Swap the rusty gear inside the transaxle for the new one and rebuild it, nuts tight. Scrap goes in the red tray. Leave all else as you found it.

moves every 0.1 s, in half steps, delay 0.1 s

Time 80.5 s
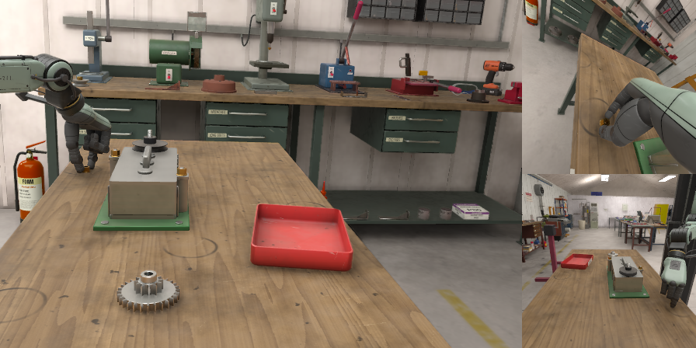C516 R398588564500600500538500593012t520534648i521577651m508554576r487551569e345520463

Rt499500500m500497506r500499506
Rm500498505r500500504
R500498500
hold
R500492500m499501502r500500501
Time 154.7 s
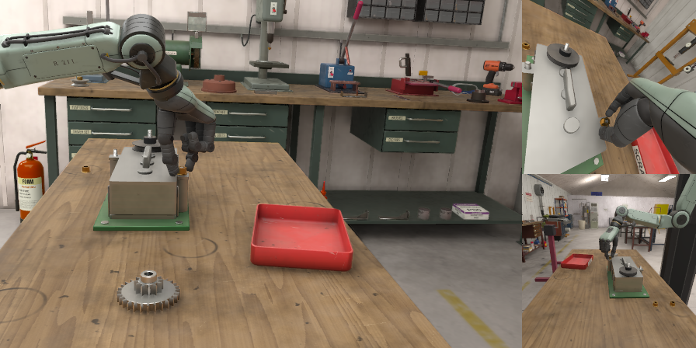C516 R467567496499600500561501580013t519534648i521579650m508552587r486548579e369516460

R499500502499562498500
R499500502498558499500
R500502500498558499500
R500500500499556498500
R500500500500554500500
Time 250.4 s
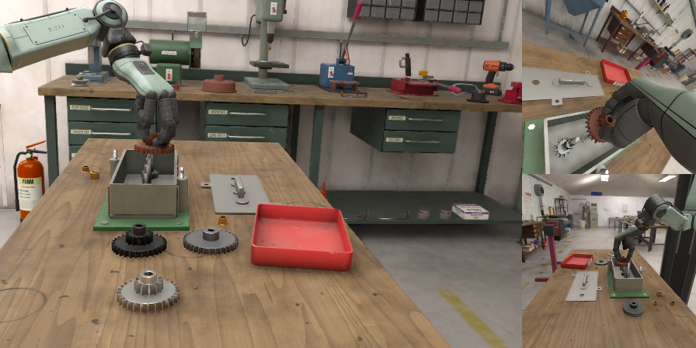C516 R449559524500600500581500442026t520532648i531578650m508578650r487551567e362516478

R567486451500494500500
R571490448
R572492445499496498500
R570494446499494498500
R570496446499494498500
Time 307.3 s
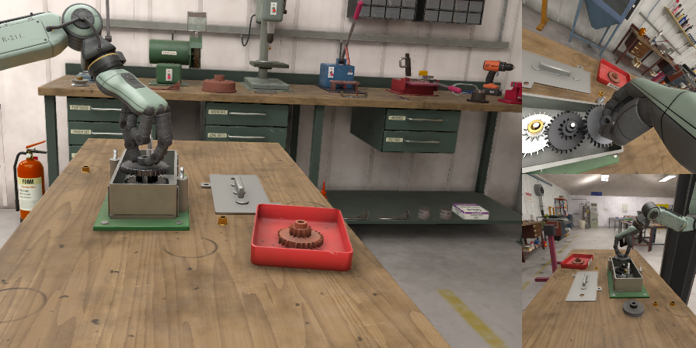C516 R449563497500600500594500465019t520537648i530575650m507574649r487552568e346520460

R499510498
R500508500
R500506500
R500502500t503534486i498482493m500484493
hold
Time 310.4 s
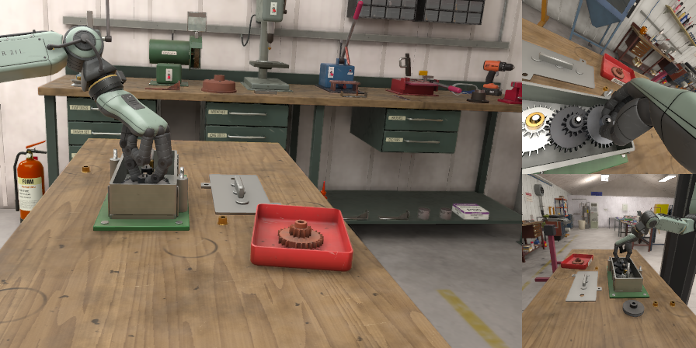C516 R449573497500600500594500465020t519536649i531575650m508575650r487552568e345520459

hold
Rt500500499i500501500m500501500
Rt500498500i500503500m500503500
Rt500494500i500507500m500507500r500498503
Rt500491500i499510500m500510500r500497507
Rt500493500m500507500r500497508
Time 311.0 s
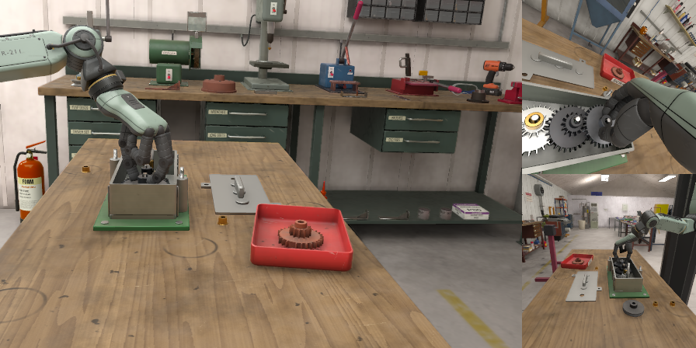C516 R449573496500600500594500465029t519532649i531579650m508580650r487552568e345520459

Ri500504500r500499507
Rr500499505
hold
Rr500500502
R500498500
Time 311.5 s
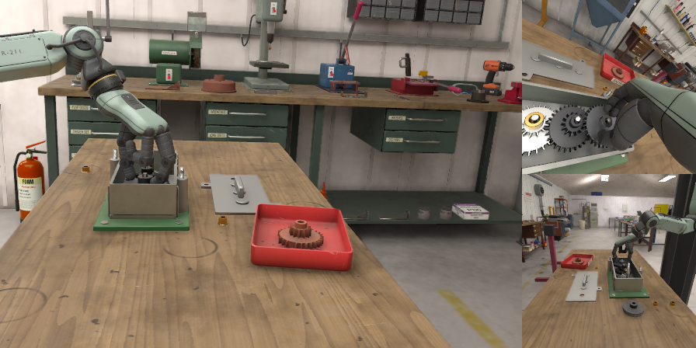C516 R449573496500600500594500465043t519525649i531587650m508587650r487548579e345520459

hold
R501494502
R500486500
R498476501
R498460501
R503444503500498500500
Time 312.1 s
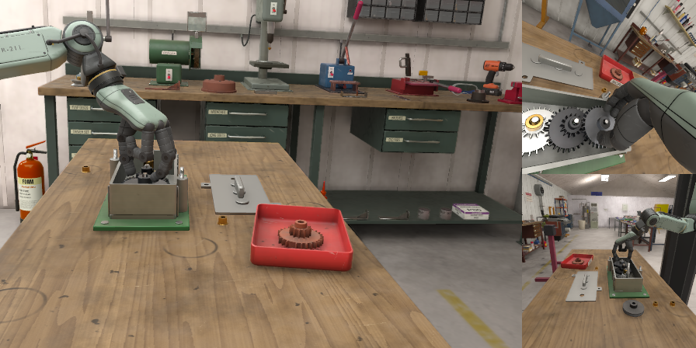C516 R449569496500600500594500465043t519525649i531587650m508587650r487549580e345520459

R521438517500490500500
R540442535499482498500
R560460554499480498500
R574480567501480498500
R579492570501482498500
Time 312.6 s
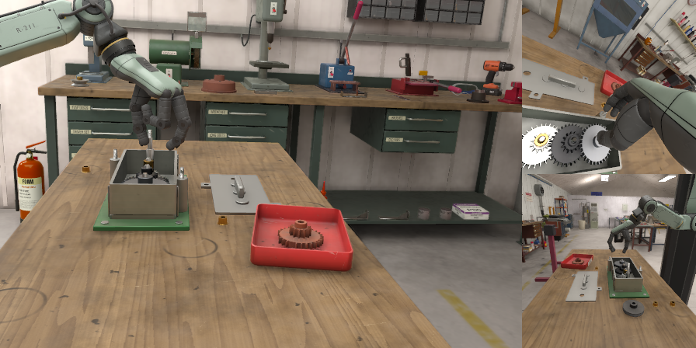C516 R457555504501600500597499475043t519525649i531587650m508587650r487549580e354519465

R579498570501482498500
R579500570501482496500
R579502570501482496500
R577510570501482496500
R574522567501480496500
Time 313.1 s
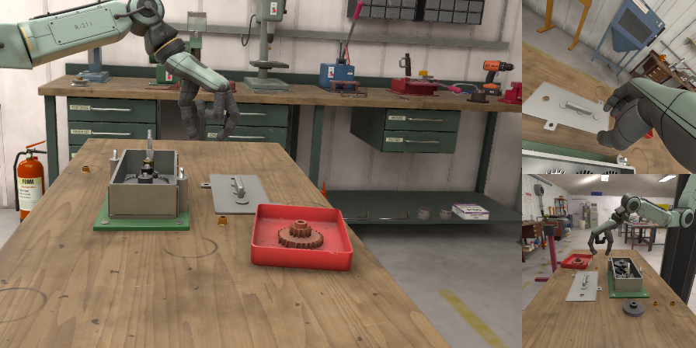C516 R479554523503600500600497492043t519525649i531587650m508587650r487549580e374513477

R563550555501478496500
R546572539501478496500
R524580520501480496500
R508572506501486496500
R500554500501492496500
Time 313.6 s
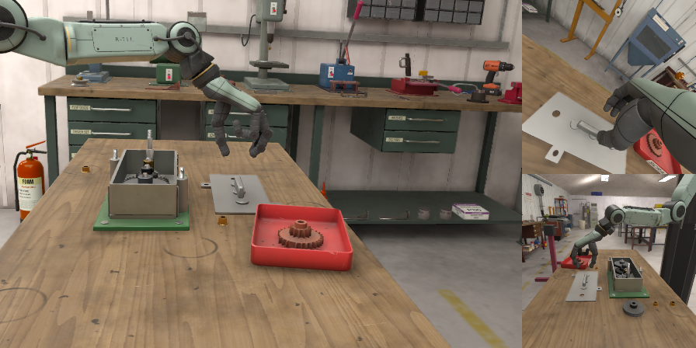C516 R494568537505600500599495512043t519525649i531587650m508587650r487549580e387505484

R498534499501494498500
R498516499
hold
hold
R499508498t500502500i499499500m500498500
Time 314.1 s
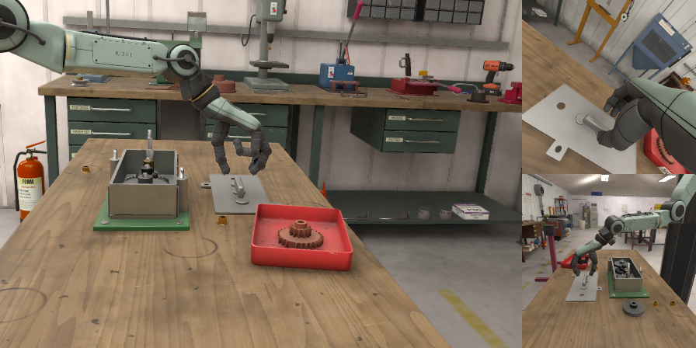C516 R494576537506600501598494517043t519525649i531587650m508587650r487549580e388505484

R499518498500502500500t500505500i499495500m500495500
R499528498500504500500t500505500
R500534500t500501500i501500500m500499500
R500530500t501509498i500497499m500495498r500500499
R500520500t500501500i500499500m500499500r500499500
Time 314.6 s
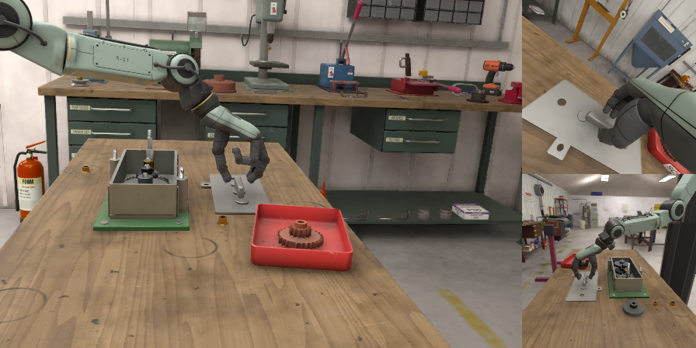C516 R494582536506600501599494515034t519529649i530583650m508582650r487549580e389504485

R500508500t500504499i500497500m500497499r500500499
Rt501510498i499494499m499495499r500500497
R500500500t500498500i500500501m500502500r500500501
Rt499495501i500502500
Rt499495502i501501501m500500501r500500502
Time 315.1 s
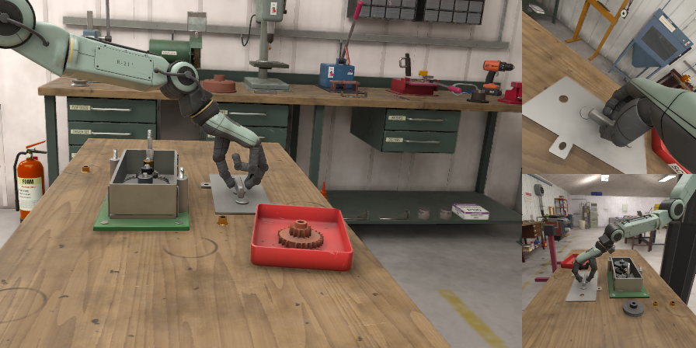C516 R494585536506600501599494515021t520538647i530578649m508578649r487548578e390503485

Rt500502501i500496500m500496501
hold
Rt500505500i500494500m500495500
Rt500505500i500495500m500494500
Ri500495500
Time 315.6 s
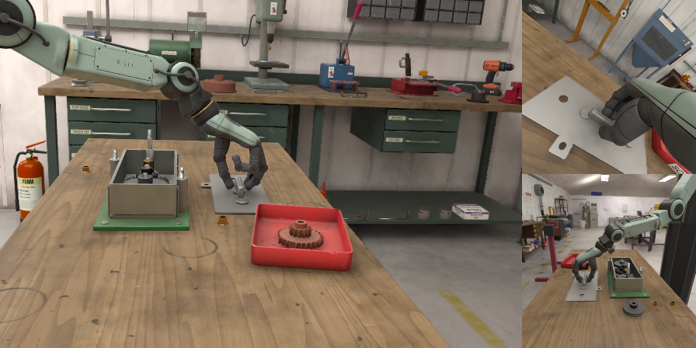C516 R494585536506600501599494515021t520536649i531576650m508576650r487548580e390503485

Rt500504500i500494500m500495500
Rt500504500i500494500m500494500
Rt500504500i500496500m500499500
Rt500506498i499496498m500497498
Rt502519493i498490496m499491495r500500497
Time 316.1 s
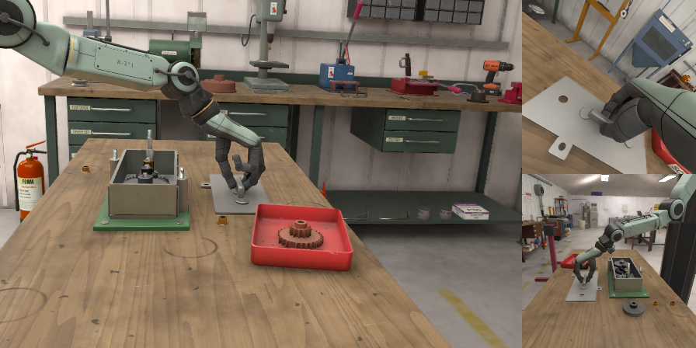C516 R494585536506600501599493515011t520540649i531570651m508570651r487548580e390503486

Rt503531487i497484493m499485492r500500496
Rt504533486i497482493m499483492
Rt504533486m499483492r500500496
R498498501
R498492501r500500497
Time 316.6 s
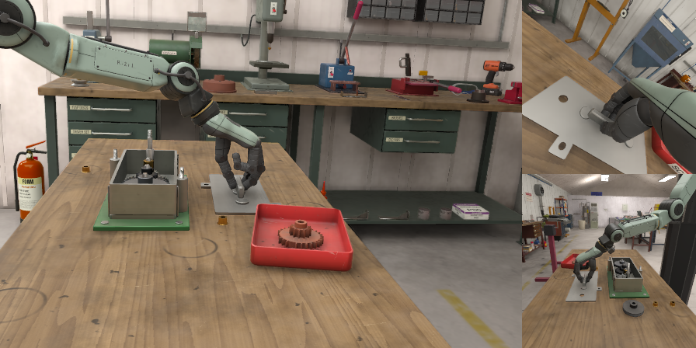C516 R494585536506600501599494515007t520543648i531569650m509569650r487548574e390503485

R500486500r500501497
R502478501
R502470501t504533485r500501497
R498470501
R498468499r500501497
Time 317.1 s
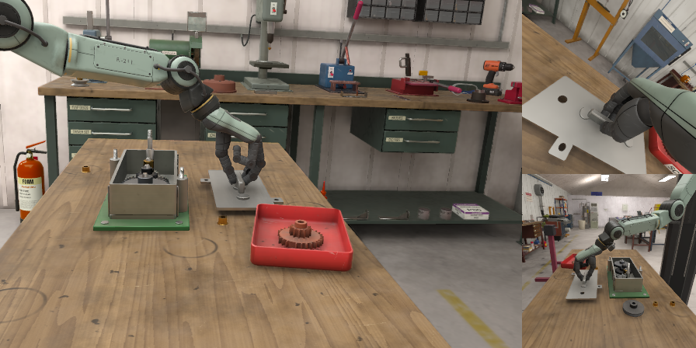C516 R494581536506600501599494515007t520543648i531569650m509569650r487550570e389504485

hold
hold
Rr500502499
hold
R500492500
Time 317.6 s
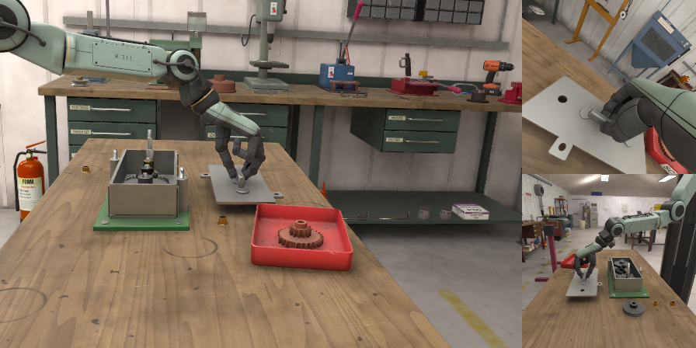C516 R494579536506600501599494515007t520543648i531569650m509569650r487551567e388505484

R498486501
R498476501
R498462499
R495446497
R491430496
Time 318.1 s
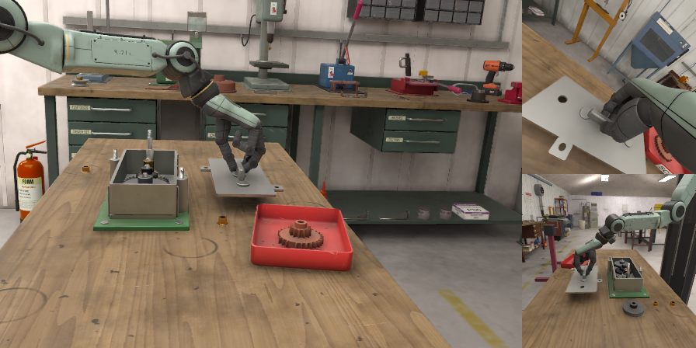C516 R493574536507600501599493515007t520543648i531569650m509569650r487552567e387505484

R484420494
R472414489
R460416484
R444428478498502501500
R432442473
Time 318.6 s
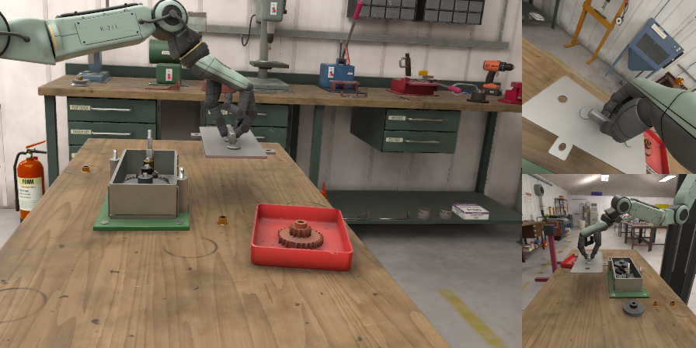C516 R487553533507600501599493515007t520543648i532569650m509569650r487552567e381509480

R423462467499500502500
R418476464
R415488463
R416496465
R418502466
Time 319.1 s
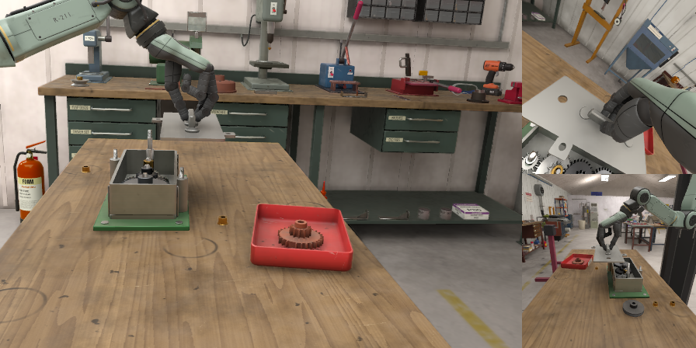C516 R465546524507600501599493515007t520543648i532569650m509569650r487552567e365516472

R421504468
R434506470
R448508477
R467508486
R483508492
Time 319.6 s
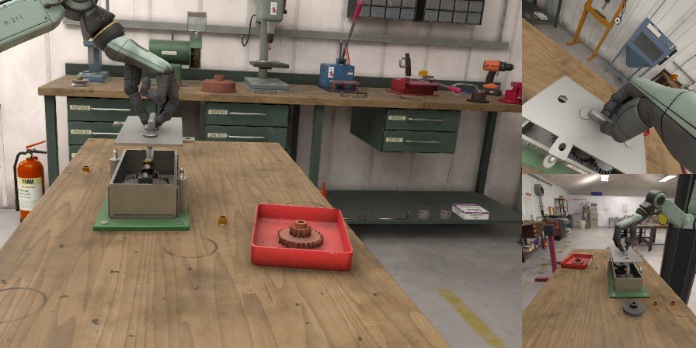C516 R448548516507600500599493515007t520543648i531569650m509569650r487552567e348520462

R495504497
R498500499
hold
hold
hold
R498500501
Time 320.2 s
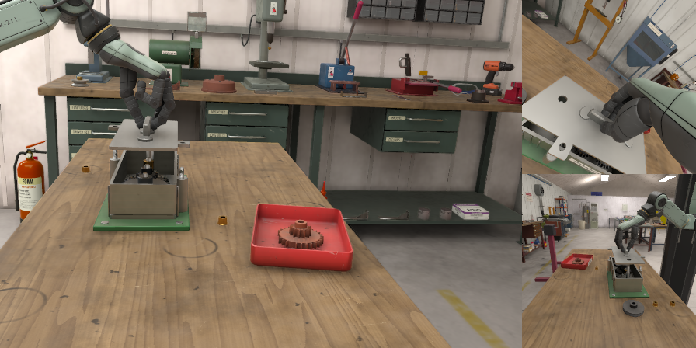C516 R447549516506600500599494515007t520543648i532569650m509569650r487552567e346520460

R498508501499502498500
R498516499
R498518499
R499518498t505533486m497483491
R499518498
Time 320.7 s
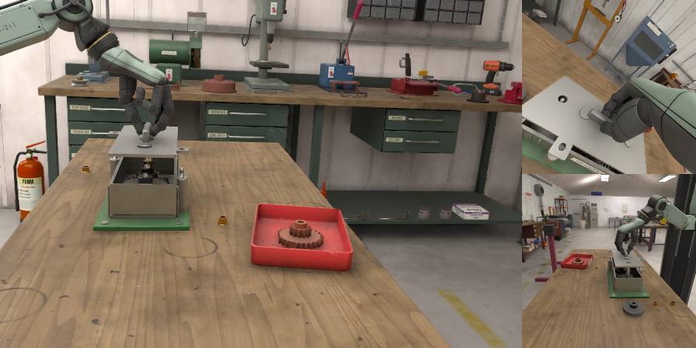C516 R446553516507600500599493514007t520543648i532569650m509569650r487552567e345520459

R500516500
R498512501
hold
R499496498
hold
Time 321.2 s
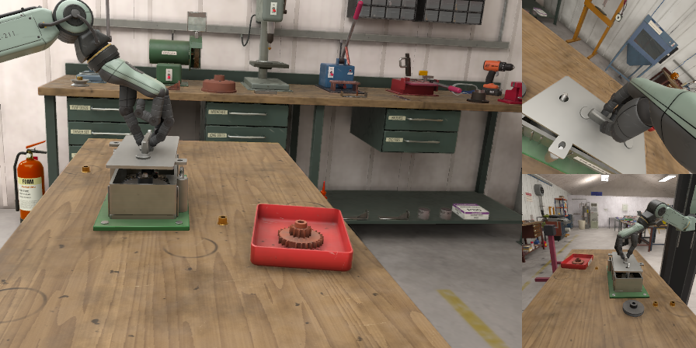C516 R446558516507600500599493514007t520543648i531569650m506568650r487552567e344520459

hold
R500500500500496500500
R500504500500494500500
R500508500
R498508501500498500500
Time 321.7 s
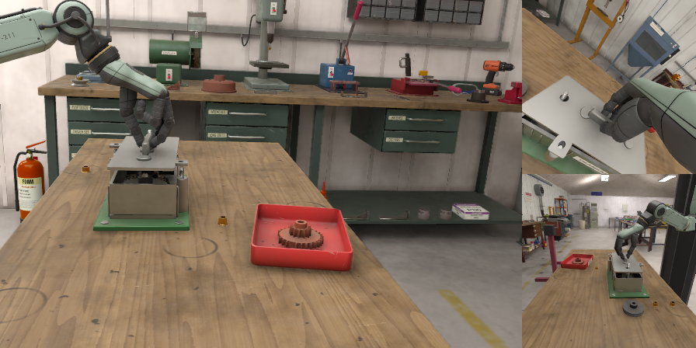C516 R447559516507600500598493516007t520542649i531569650m505568650r487552567e344520459

R498506501
R498506501t504533485i496482492
R500502500
hold
hold
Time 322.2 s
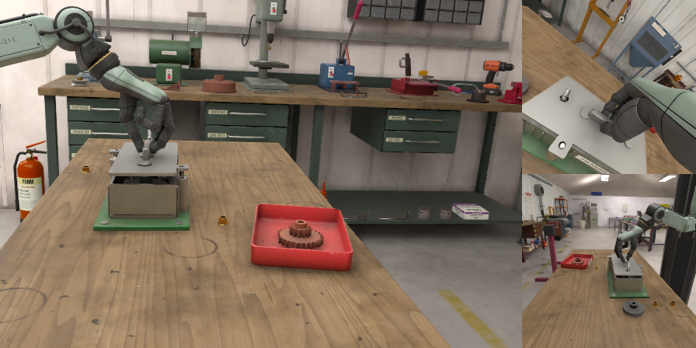C516 R446562516507600500598494517007t520542648i531569650m505568650r487552567e343520458

hold
R500498500
R500504500
R500508500501500502500
R500508500
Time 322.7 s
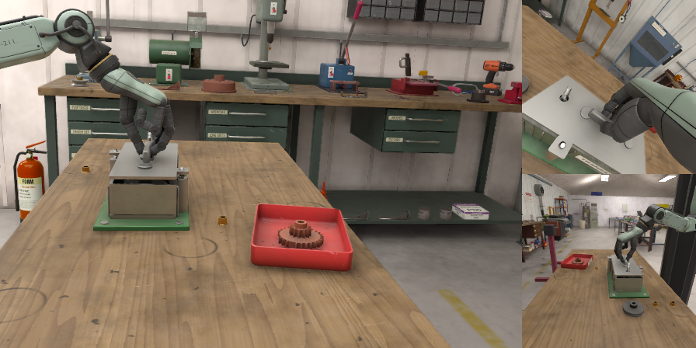C516 R447563516506600500598494517007t520542648i530568650m505568650r487552567e343520458

R500506500498498501500
R498506501
R498502501500500500500
hold
hold
